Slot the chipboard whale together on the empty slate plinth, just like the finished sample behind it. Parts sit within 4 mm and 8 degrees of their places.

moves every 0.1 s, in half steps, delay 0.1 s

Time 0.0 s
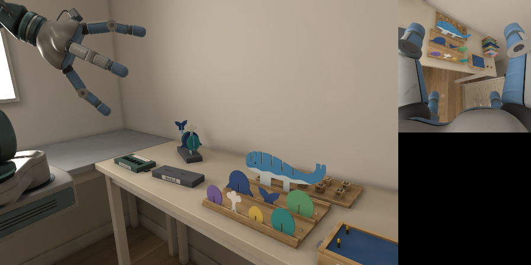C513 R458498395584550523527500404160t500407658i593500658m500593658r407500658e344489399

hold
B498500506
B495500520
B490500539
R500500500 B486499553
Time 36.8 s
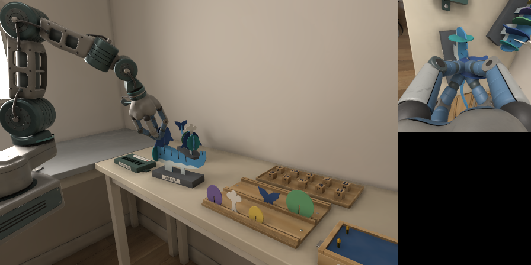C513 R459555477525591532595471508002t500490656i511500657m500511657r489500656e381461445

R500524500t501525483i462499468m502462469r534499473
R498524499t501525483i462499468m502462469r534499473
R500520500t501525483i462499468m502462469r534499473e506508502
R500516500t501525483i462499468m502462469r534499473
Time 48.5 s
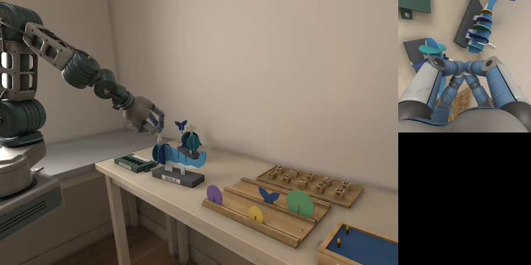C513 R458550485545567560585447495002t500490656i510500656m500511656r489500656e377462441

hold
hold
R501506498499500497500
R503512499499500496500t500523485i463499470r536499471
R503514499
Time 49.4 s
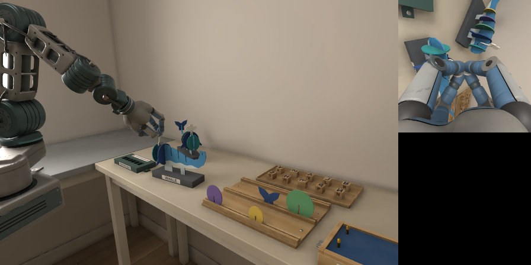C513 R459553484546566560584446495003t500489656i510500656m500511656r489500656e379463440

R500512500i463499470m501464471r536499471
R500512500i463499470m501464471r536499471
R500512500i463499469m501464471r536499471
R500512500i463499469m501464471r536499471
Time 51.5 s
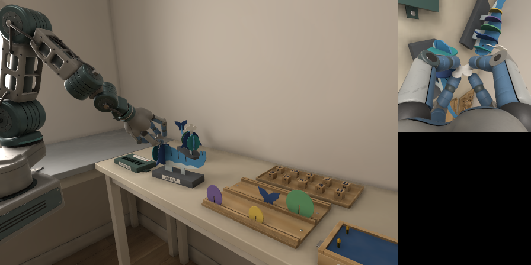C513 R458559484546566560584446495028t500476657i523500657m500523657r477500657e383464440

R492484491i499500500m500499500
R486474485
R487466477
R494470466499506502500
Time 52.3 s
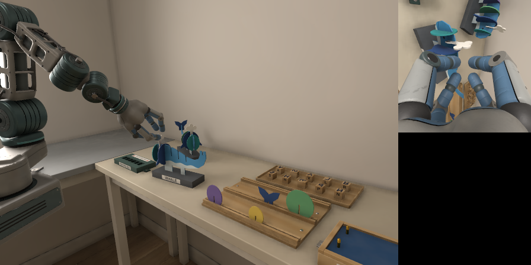C513 R460551471553567553584448483026t500477658i522500657m500523658r478500658e375462439

R549518436499536504500
R547518442499536504500
R547518442500538506500
R544518445500538506500
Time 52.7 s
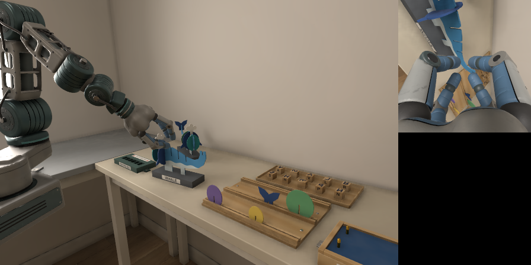C513 R471555457562569537578451461026t500477658i522500657m500523658r478500658e379462439

R541518446499538504500
R542516449499538504500
R542514449498538506500
R542516449500538506500
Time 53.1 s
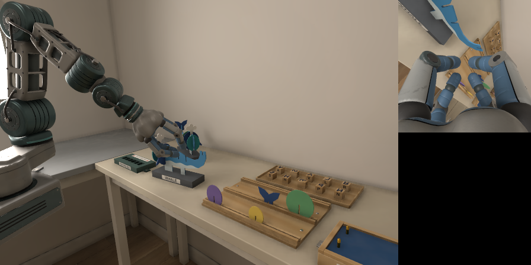C513 R481559444567572518566454440026t500477658i522500657m500523658r478500658e385463439

R542516451501538504500
R540516450498538506500
R540516450498538506500
R542516449499538504500
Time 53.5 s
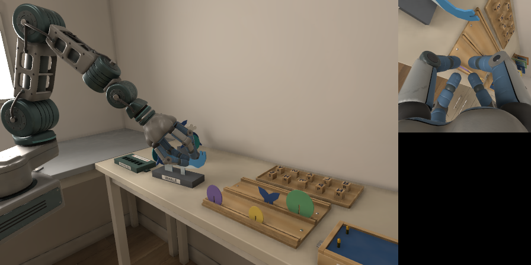C513 R490563433566575499549457424026t500477658i522500657m500523658r478500658e393464440

R545516448501538504500
R545518448500538506500
R546518446498536506500
R548520444498536506500
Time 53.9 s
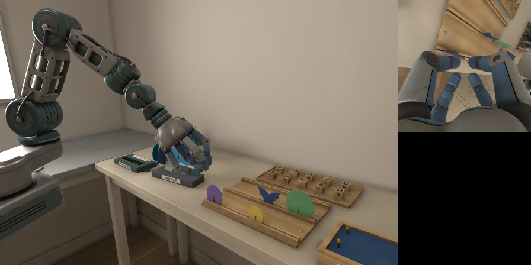C513 R499567421560578481527458413026t500477658i522500657m500523658r478500658e405468440

R551522443501538504500
R556528445501538504500
R562532447498536506500
R561538457499532504500
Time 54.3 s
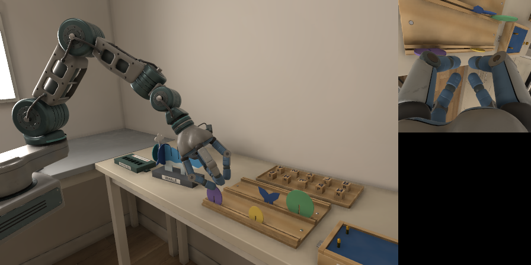C513 R511572408549580466504459409026t500477658i522500657m500522658r478500658e421474440

R556540470499526502500
R542534487499514502500
R528526497
R515514501
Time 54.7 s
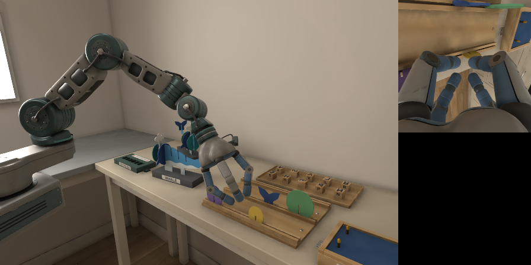C513 R521580402540581458490459410026t500477658i522500657m500522658r478500658e437485439

hold
R500500500
hold
R500502500
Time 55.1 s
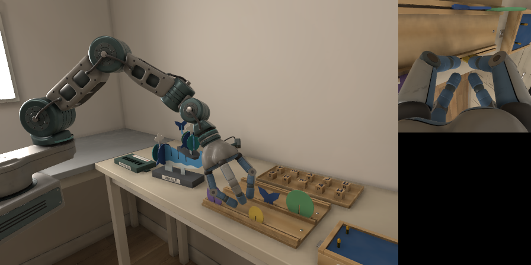C513 R522581402541581458490458410026t500477658i522500657m500522658r478500658e439487439

R506512496
R509522491501500498500e510522495
R510526489
R509524491
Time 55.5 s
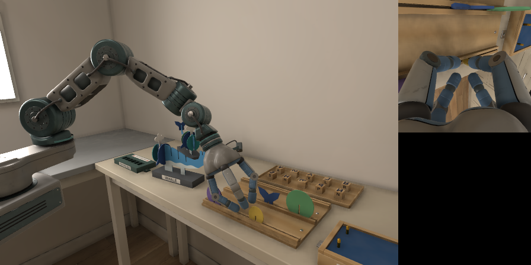C513 R524585401541581458490459409026t500477658i522500657m500522658r478500658e441489438

R509518492
R506512496
hold
hold
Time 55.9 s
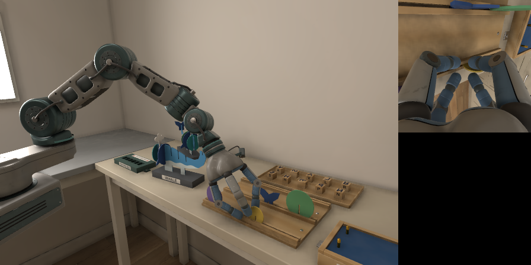C513 R525588400542581459490459409026t500477658i522500657m500522658r478500658e443492437

Rt500505500i495500500m500495500r505500500
hold
Rt500505500i495500500m500495500r506500500
Rt500505500i495500500m500495500r506500500
Rt500501500i495500500m500495500r506500500
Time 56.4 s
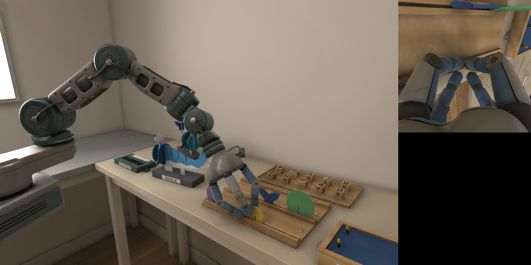C513 R525588400542581459490459409017t500482658i518500657m500518658r482500658e443492437

Ri495500500m500495500r501500499
Rt500500499i495500500m500495500
Rt500505498i497500498m500497498r507500497
Rt500508497i493500496m500493496r512500496
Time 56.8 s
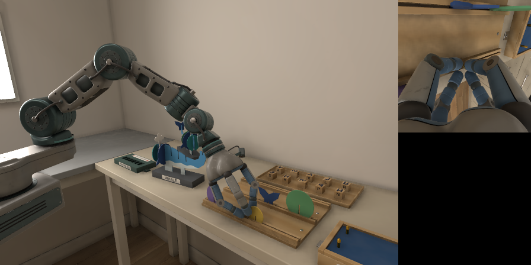C513 R525588400542581459490459409013t500482658i513500658m500514658r483500658e443492437

Rt500511495i489500493m500489493r516500493
Rr516500492
R500494500m500489494
R500484500
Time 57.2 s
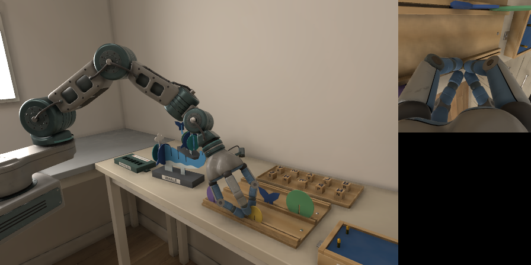C513 R525588400542581459490459409011t500482658i512500656m500512657r484500659e443492437

R500468500
R496456501
R486456504500490500500
R473452510500476500500
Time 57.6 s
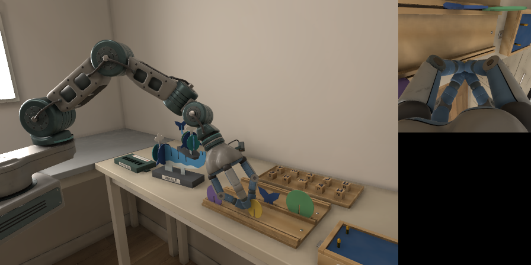C513 R525582400542581459490459409005t500488656i512500656m500512657r491500656e441488437

R456454517500468500500
R445464520499466502500
R442476521499464502500
R442482521499464502500t500502499i494500496m500493496r505500497
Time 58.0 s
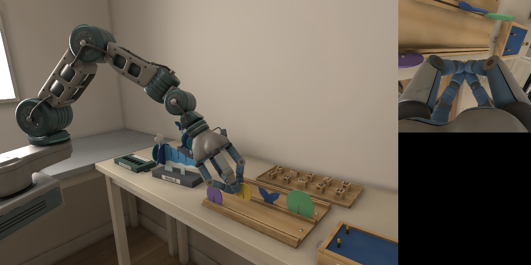C513 R517573403550581468509458410005t500488656i512500656m500512657r491500656e428478436

R444486521500464500500t500500501i498500499m500497499r501500500
R447488525502462501500
R451488526501462503500
R457488528499464502500t500501499m500496498
